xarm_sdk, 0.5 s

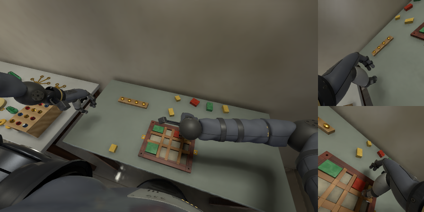R 433 -11 69, 0 0 -100, 100 0 0, 76, tips 15 1 125, 24 92 126, 6 93 125, -10 40 66, -22 39 60. L 358 438 164, 0 0 -100, -99 17 0, 25, tips 15 -27 125, 24 -67 125, 6 -67 125, -10 -40 66, -21 -39 60. Base. Camera 121 22 634, 58 17 -80, 28 -96 0
right.set_servo_cartesian([432.7, -10.8, 69.1, -179.9, -0.2, 89.7])
right.set_gripper_position(673)
right.move_thumb(15.3, 1.4, 124.6)
right.move_index(23.9, 92.0, 125.8)
right.move_middle(5.8, 92.7, 125.1)
right.move_ring(-9.9, 40.4, 65.9)
right.move_little(-21.6, 38.7, 59.9)
left.set_servo_cartesian([357.8, 437.9, 163.5, -179.9, -0.2, -99.9])
left.set_gripper_position(220)
left.move_thumb(14.8, -27.0, 124.5)
left.move_index(24.0, -67.2, 125.3)
left.move_middle(6.2, -66.6, 125.3)
left.move_ring(-9.6, -40.2, 65.7)
left.move_little(-21.3, -39.0, 59.5)
base.move(0.0, 0.0, 0.0)

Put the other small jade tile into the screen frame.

right.set_servo_cartesian([553.0, -88.2, 73.4, -180.0, -0.1, 90.4])
right.set_gripper_position(677)
right.move_thumb(15.4, 1.4, 124.6)
right.move_index(23.9, 92.2, 125.8)
right.move_middle(5.8, 92.9, 125.5)
right.move_ring(-10.0, 40.2, 65.2)
right.move_little(-21.4, 38.6, 60.0)
left.set_servo_cartesian([358.0, 437.6, 163.6, -179.9, -0.1, -99.9])
left.move_thumb(15.0, -27.0, 124.5)
left.move_index(24.1, -68.0, 125.3)
left.move_middle(6.1, -67.0, 125.2)
left.move_ring(-9.6, -40.2, 65.8)
left.move_little(-21.0, -38.7, 59.4)
